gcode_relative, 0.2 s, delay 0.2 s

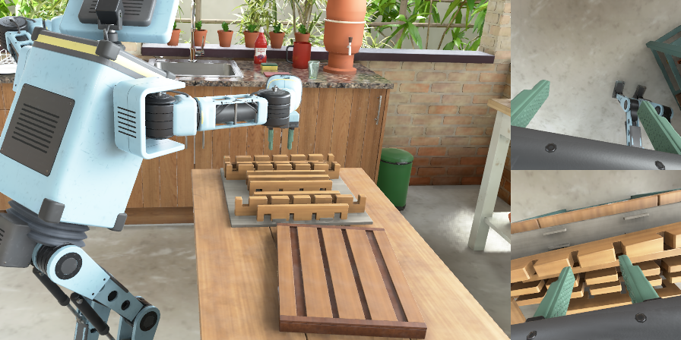R 639 -219 110, 0 -1 -100, 76 -65 0, 56. L 409 437 241, 0 0 -100, 0 -100 0, 110. Base. Camera -777 -1238 706, 73 58 -37, 64 -77 5

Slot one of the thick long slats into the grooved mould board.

T1 G91 G1 X0.6 Y-0.1 Z-7.7
